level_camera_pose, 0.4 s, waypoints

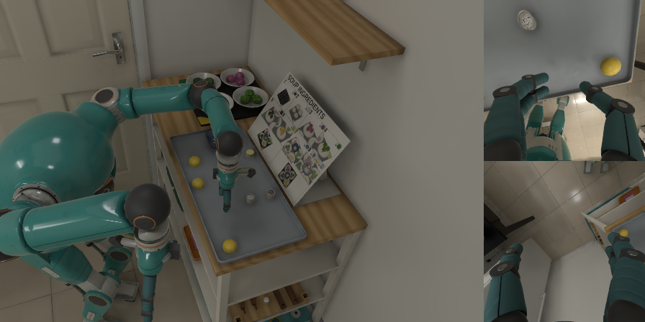R -114 727 399, 0 100 0, 15 0 99, 126, tips 0 -75 146, 12 74 147, -12 74 147. L 14 940 799, -1 100 0, 8 0 -100, 47, tips 0 33 145, 12 -32 146, -12 -32 147. Base. Camera 1039, 5 69 72, 100 -7 0
R471682350500600500515500599126t500500500i500500500m500500500 L504735450499600500508500400047t500500500i500500500m500500500 B500500500

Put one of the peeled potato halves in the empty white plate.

L508738425500600500473500404048i500501500
